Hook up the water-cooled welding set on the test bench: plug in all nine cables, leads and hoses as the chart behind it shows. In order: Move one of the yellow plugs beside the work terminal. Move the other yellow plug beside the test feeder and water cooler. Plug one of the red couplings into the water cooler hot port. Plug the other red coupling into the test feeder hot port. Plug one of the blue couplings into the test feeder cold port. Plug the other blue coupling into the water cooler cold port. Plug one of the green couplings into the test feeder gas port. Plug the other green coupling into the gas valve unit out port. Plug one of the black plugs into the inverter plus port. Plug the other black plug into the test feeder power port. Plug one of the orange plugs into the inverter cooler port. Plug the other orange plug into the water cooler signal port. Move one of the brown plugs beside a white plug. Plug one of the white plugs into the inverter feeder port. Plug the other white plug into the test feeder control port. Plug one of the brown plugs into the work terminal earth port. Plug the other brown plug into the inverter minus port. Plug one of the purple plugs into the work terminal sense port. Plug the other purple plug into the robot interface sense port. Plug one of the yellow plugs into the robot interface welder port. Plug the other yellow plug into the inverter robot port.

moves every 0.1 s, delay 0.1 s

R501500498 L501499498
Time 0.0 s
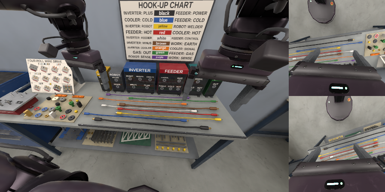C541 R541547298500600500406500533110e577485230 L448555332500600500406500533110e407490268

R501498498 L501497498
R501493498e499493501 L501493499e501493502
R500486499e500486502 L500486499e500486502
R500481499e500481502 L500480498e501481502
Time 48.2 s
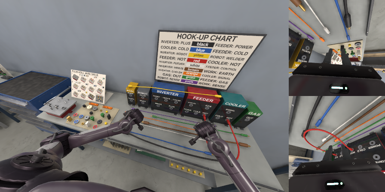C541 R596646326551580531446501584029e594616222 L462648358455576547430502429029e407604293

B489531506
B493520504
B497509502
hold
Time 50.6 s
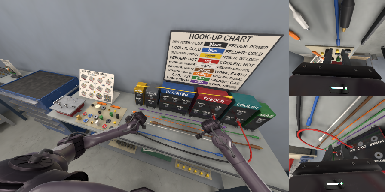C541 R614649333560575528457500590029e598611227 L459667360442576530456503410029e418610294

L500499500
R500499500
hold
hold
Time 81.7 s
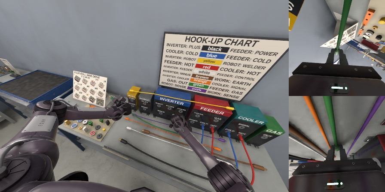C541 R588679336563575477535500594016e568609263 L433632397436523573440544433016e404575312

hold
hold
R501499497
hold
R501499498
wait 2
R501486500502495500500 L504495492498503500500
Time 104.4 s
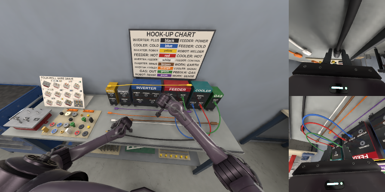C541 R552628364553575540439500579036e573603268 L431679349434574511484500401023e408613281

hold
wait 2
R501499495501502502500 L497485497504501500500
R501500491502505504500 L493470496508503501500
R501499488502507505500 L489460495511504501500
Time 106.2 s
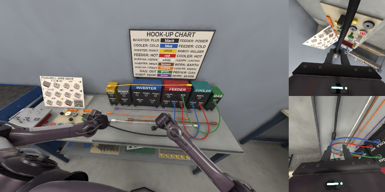C541 R549653336551583520484486598036e575615252 L393638359421538549467542415023e378569283

R494530497496508497500 L482485501504501504500
R497516498498505499500 L491490499
L499496498501500501500
R501500498
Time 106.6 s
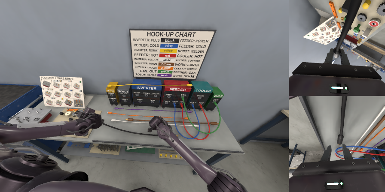C541 R547666335558581507497494600036e567614257 L385632360420531552464545418023e377562282

R501500498
hold
hold
R504504504498504497495
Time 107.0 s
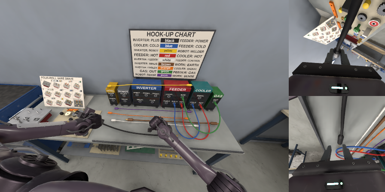C541 R546667335557582507497494600036e567614257 L385632360420530552464545418023e376562282

R509510509496508493500
R510512511496509492500
R509512509497508493500
R508514504498505496500
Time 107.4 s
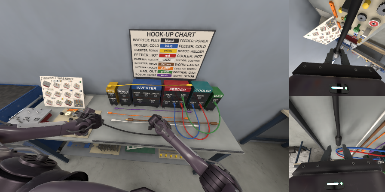C541 R549671339564577497507499600036e560611264 L385632360420530552464545418023e376562282

R507517499
R505515498
R502510498 L501498498
hold
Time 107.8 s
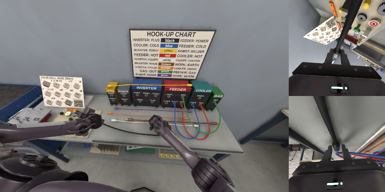C541 R552678340567574492512501599031e554608267 L385632360420530552464545418023e376561282

hold
R501500499501500500469
R501500498
hold
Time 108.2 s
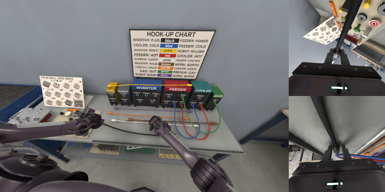C541 R552679340567574492511500599031e554608267 L385632360420530552464545418023e376562282

hold
hold
hold
hold
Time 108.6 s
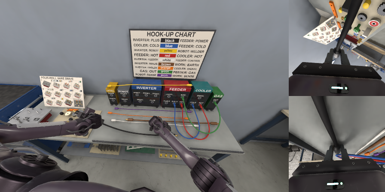C541 R552679340567574493511500599023e554608267 L385632360420530552464545418023e376562282

hold
R500484501501495502500 L509495498498503499500
R500468503503490504500 L517490498495506499500
R500457503505488505500 L522485497493508499500
R500450503506486505500 L525483496492510499500
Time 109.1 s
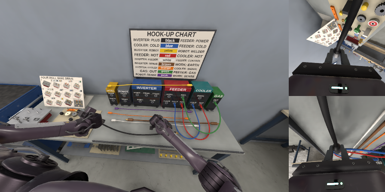C541 R552670341564577502501497600023e561610264 L389630360424534555459541418023e376560281

R499447504506485505500 L525484496492510498500
R497448505506485505500e518501491 L525484498492510498500
R496448507506485505500e511502492 L526486499491510499500
R496450509506485504500 L528486501491510499500
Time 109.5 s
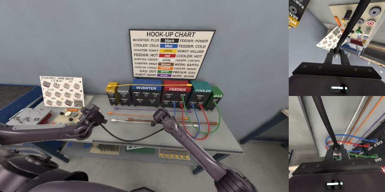C541 R550644345553580526476485596023e574612257 L402622359435545562446530421023e376561281

R496456513503486501500 L536486506491511499500
R496463517500486498500 L544486511491512500500
R494466520499486496500 L549486515491512501500
R493469522498486495500 L551488517491512500500
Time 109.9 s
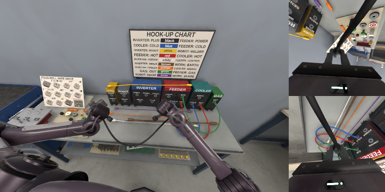C541 R548628351548579538457483589023e574610259 L417617363445553565434521427023e378569283

R493470522498486495500 L550489517491512499500
R493470521498487496500 L549489516491512499500
R494473518498488497500 L544489513493510500500
R495479513499491497500 L535491510495508500500
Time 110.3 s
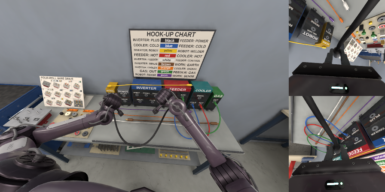C541 R545615361545577545438491578023e570606266 L439613371457563565422511438023e388585289

R497488506500495498500 L520495504497505500500
hold
R500498498
hold
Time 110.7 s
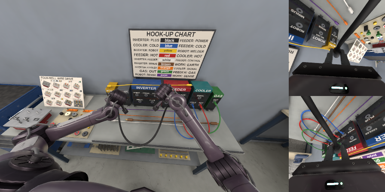C541 R544611364544577547433493574023e567603269 L446611373461565565418509443023e394591293

hold
hold
R502499499 L502499499
R502499498
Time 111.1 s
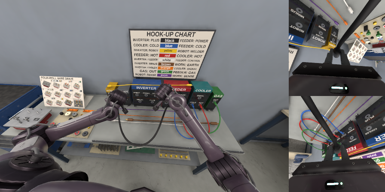C541 R544611364544576547433493574023e568603269 L446611373461565565418509443023e394591293

hold
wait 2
L501499498
hold
B503499501
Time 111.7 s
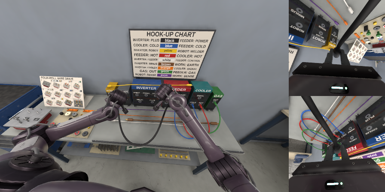C541 R544611364544576547433493574023e568603269 L446611373461565565418509443023e394591293

B512495503
B523490506
B531487508
B534486508
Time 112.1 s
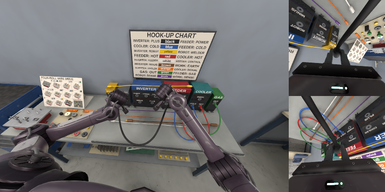C541 R545611365544576548433493574023e570603271 L447611374461565566418509443023e396591296

B532486507
B524489506
B512495503
hold
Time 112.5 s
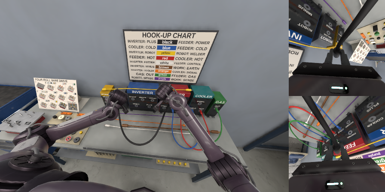C541 R543612363543577547433493574023e566603267 L445612372461565565419508443023e391590291

hold
hold
hold
hold
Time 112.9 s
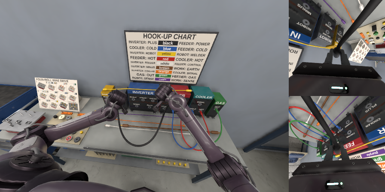C541 R544611365544576548433493574023e569603270 L446611373461565566418509443023e395591294

hold
hold
hold
hold
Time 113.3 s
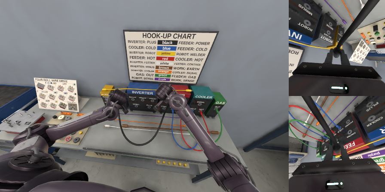C541 R544612364544577547433493574023e567603269 L446611373461565565418509443023e393591293

hold
hold
hold
hold
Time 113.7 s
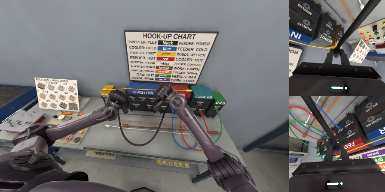C541 R544611364544576547433493574023e568603269 L446611373461565565418509443023e394591293

hold
R500499498 L503499498500500500500
R500502500501496501500 L516502499499504499500
R500505504501492501500 L531506500499508499500
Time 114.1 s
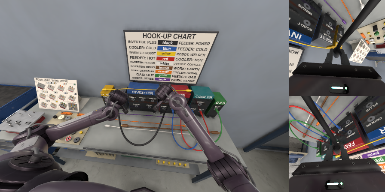C541 R544612365543576548432492573023e568604269 L447612373462565566418509444023e396592294

R501509506501489501500 L544508501498510499500
R500511506501487501500 L552509501498512498500
R499511507502486501500 L555510501498514497500
R498510507502485501500 L554511501498514497500
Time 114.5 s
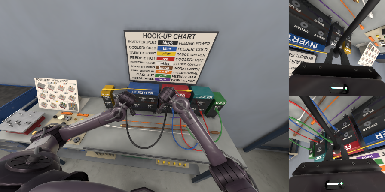C541 R544616368535576555422491562023e570606266 L464615374473567569411509456023e403598297

R498510506502486501500 L553511500497514498500
R498512505501486501500 L553511500498514498500
R498513505501485501500 L552514501498514497500
R498517505502486501500 L548520502498514497500
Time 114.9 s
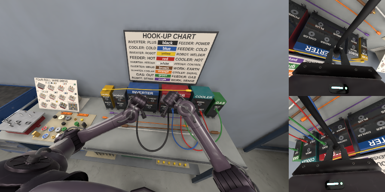C541 R543621371520575563410489542023e571609262 L488621375490571570403510476023e418607298

R499530506502489501500 L535531504498512498500
R499543507500492501500 L520541506499510499500
R499548506500494501500 L510547507500508499500
R498549505501494501500e508497499 L506550508500508499500
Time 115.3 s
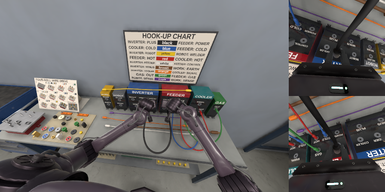C541 R542635375508574567404487525023e574611258 L503634377505573568401513494023e432618288

R498550504500494501500e504497501 L505551508500508500500
R499548504500495501500 L505550507500508499500
R499542503500495501500 L504543506500507499500
R499533502501496501500 L503534504500506499500
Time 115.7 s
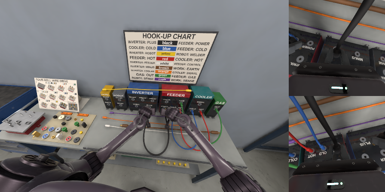C541 R541657378501574568402486516023e576610258 L507657381514573566401513507023e439624278

R499518501 L500518501
L499505499
hold
hold
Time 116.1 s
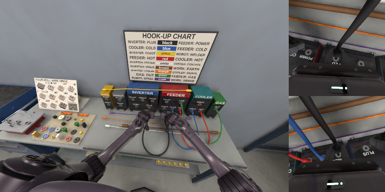C541 R541667379497573568402485512023e575611258 L508667382519573566402514512023e440625275

hold
hold
hold
R499498499 L499498499
R499498498500500499500 L499498499
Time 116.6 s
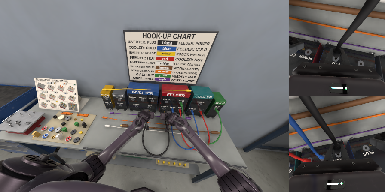C541 R541667379497573568402485512023e575610258 L508667383519573566402514512023e440625276

hold
hold
hold
R501498509497500501500 L501498507497500501500
R502497517495500501500 L502497515495501501500
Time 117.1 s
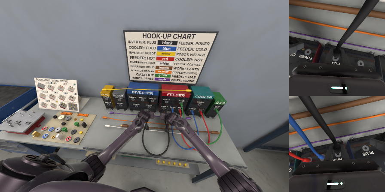C541 R541667379498573568402486512023e575610258 L508667383519573566402514512023e440625276

R501497517 L503497516
R501499513 L502498512499500500500
R501497509 L501497509
R501496507 L501497508
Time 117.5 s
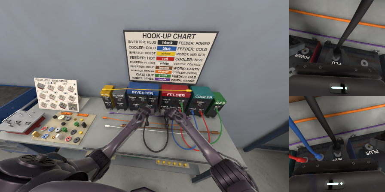C541 R542667386497576565402486512023e569606265 L508667389518577562402514512023e446623280

R501498507 L501499508
R502499509 L501499509
R502499511 L501499511
R502499513 L502499513
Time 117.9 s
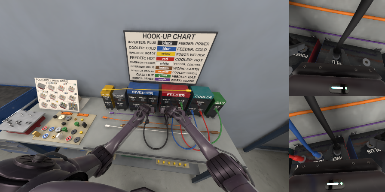C541 R542666391497576565402486512023e567603271 L509666394518577562402514512023e448622285

R502499513 L502499513
R502500515 L502499515
R502500514 L502499515
hold
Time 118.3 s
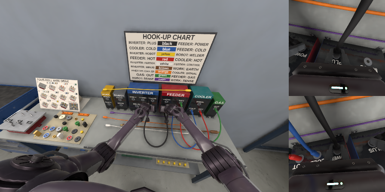C540 R543666395497577564402486512023e563599277 L510666399518577561402513512023e451620290

hold
R502499510
R501499508 L501499508
R501499506 L501499506
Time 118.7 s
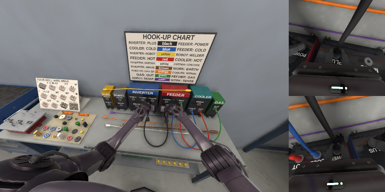C540 R543666395497577564402486512023e563599278 L510666399518577561402513512023e451620291

R501499504 L501499504
R501499502 L500499502
hold
L500499502
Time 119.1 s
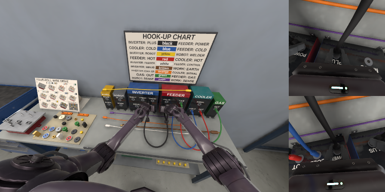C541 R543666394497577564402486512023e564600274 L510666397518577561402514512023e450620288

hold
hold
R501499501 L500499501
R501499501501500500513 L500499500501500500513
R501499500 L500499499
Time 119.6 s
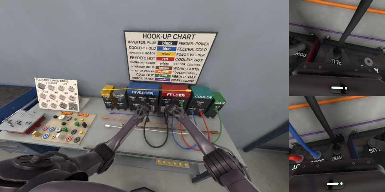C541 R543666393497577564402486512023e564601273 L509666397518577562402514512023e450621287

L500499499500500500500
hold
hold
hold
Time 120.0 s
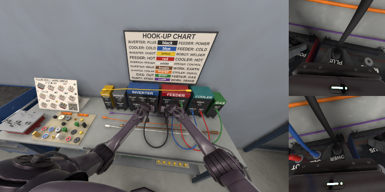C541 R543666393497576565402486512036e565601272 L509666396518576562402514512036e449621286

R500497496 L500497496
R500488489 L499488490
R500477482e519508488 L499477483501500501500
R499466475501500500500e524510483 L498466477502500500500
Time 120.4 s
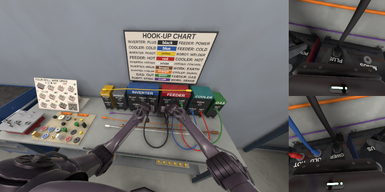C541 R542661389497576565402486512036e570604267 L509661392518576562402513512036e447622283

R499459471503501500495e522511479 L496459473503499499495
R502458470502505500500e516510480 L489458473501496499500
R505459471501510500500 L482460474497492499500
R509462471500513499500 L475463476494490498500
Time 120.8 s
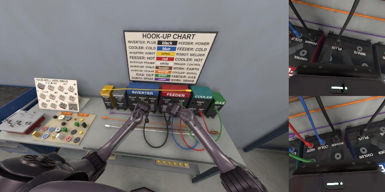C541 R542645378501574567402486517036e577608260 L505645383516575564401514508031e441624279

R514466470499515499500 L469466478493489498500
R523473468498516498500 L462472479495486500500
R530480467498517497500 L457479480497484503500
R536487466498517497500 L452487482499484505500
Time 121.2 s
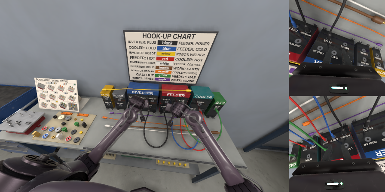C541 R550632364517575564409488539031e579613253 L491632373506580560402516489031e434624278

R541493465498517496500 L449492483501484506500
R544496464497517496500 L447495483501484507500
R544496465497516496500 L448496483501484507500
R538498469498514496500 L455496486501486506500
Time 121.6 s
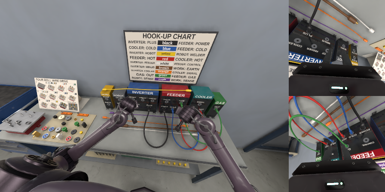C541 R568629349536575555421494561031e584615243 L468628366484579560406507466031e413616281

R530498475498511497500 L464497489501489505500
R518499486498506498500 L480498493501493503500
L493499497500497501500
R501500499500501500500
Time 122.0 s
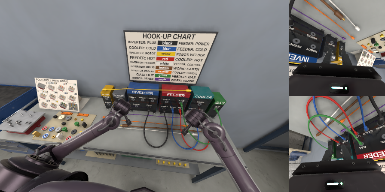C541 R579628341546575548429499570031e588615237 L456627362472577558412503453031e400607281

hold
hold
B501506503
B502516508
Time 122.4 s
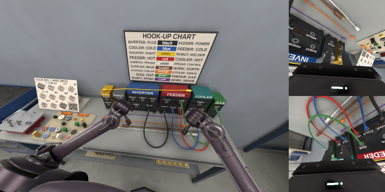C541 R578628341546575548429498571031e588615237 L455627362472577558412503453031e400607281

B503527514
B504538520
B504546524
B505552527
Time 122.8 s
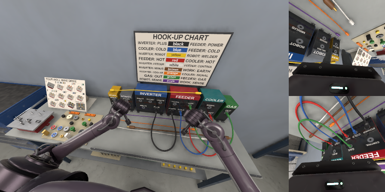C541 R577628341546575548429498571031e588615236 L454627363471577558412502453031e401608281

B505555529
B505555529
B505553528
B505550526
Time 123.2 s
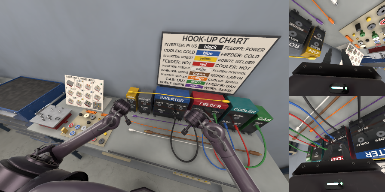C541 R579628341546575547429499571031e588615237 L456628362472577558412503453031e401607280

B504545524
B503536519
B503526514
B502516508
